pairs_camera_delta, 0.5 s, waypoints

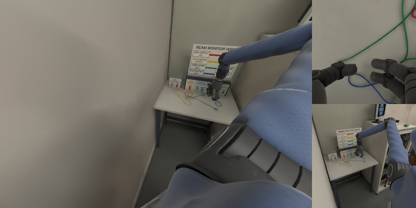R 515 -60 969, 0 76 65, -8 -65 76, 27, tips 0 -25 159, 15 24 160, -15 24 160. Base. Head -39 40. Camera 662, 0 -76 -65

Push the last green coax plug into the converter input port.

position x=+20 y=+57 z=-40 rotation rx=-0.2 ry=+30.9 rz=+26.2 grip=-1 thumb thumb_x=+0 thumb_y=+0 thumb_z=+0 index index_x=+0 index_y=+0 index_z=+0 middle middle_x=+0 middle_y=+0 middle_z=+0 | base forward=+0 left=+0 turn_left=+0.0
